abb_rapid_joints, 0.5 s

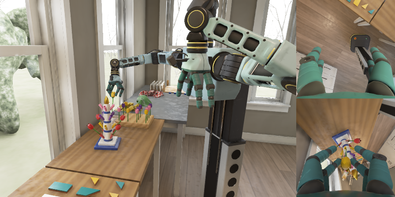R joints 100 88 -111 82 -58 78 30, 428 -459 271, 10 48 -87, -77 59 25, 40, tips 19 -28 131, 19 28 131, -19 19 131, -19 -18 131. L joints 107 91 -74 132 -66 114 -44, 297 331 449, 0 0 -100, 0 -100 0, 112, tips 19 66 131, 19 -66 131, -19 -66 131, -19 66 131. Torso joints 812. Base. Camera 607 854 604, -29 -92 -26, -96 30 1
T_ROB_R: MoveAbsJ [100.1,87.6,-110.5,82.5,-58.2,78.1,29.8], vmax, fine, tool0;
T_ROB_R: g_MoveTo 40.3;
T_ROB_R: Set_thumb [18.6,-28.3,131.2];
T_ROB_R: Set_index [18.6,28.2,130.8];
T_ROB_R: Set_middle [-18.6,18.7,131.5];
T_ROB_R: Set_ring [-18.6,-17.7,131.5];
T_ROB_L: MoveAbsJ [107.2,91.1,-73.7,132.4,-66.2,114.4,-43.6], vmax, fine, tool0;
T_ROB_L: g_MoveTo 111.7;
T_ROB_L: Set_thumb [18.6,66.1,131.0];
T_ROB_L: Set_index [18.6,-66.1,131.0];
T_ROB_L: Set_middle [-18.6,-66.1,131.0];
T_ROB_L: Set_ring [-18.6,66.1,131.0];
Set_torso [812.1];
Set_base [0.0,0.0,0.0];

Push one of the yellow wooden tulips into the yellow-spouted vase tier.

T_ROB_R: MoveAbsJ [95.2,84.1,-112.8,83.3,-54.0,68.9,28.7], vmax, fine, tool0;
T_ROB_R: g_MoveTo 40.7;
T_ROB_R: Set_thumb [18.2,-28.0,130.6];
T_ROB_R: Set_index [18.6,28.5,130.9];
T_ROB_R: Set_middle [-18.6,4.0,125.9];
T_ROB_R: Set_ring [-18.6,-3.1,125.8];
Set_base [0.0,0.2,0.0];
